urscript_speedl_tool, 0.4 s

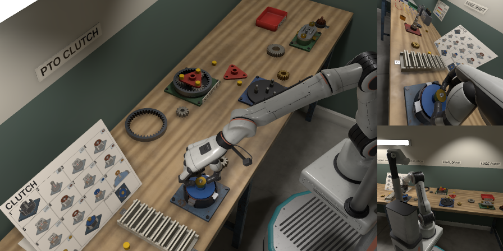R 37 1201 838, -3 100 -1, -98 -3 -21, 20, tips 24 37 155, 25 93 156, 9 62 105, -14 57 93, -30 55 85. Base. Camera 1275, 0 73 68, 100 0 0

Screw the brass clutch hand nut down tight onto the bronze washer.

speedl(in_tool([-0.001, -0.001, 0.001, 0.00, 0.00, 0.10]), a=5)
rq_move(251)
set_thumb([0.001, 0.032, -0.010])
set_index([0.003, -0.022, -0.011])
set_middle([0.000, -0.002, -0.009])
set_ring([0.000, 0.000, -0.009])
set_little([0.002, 0.001, -0.009])
set_base([0.000, 0.000, 0.000])
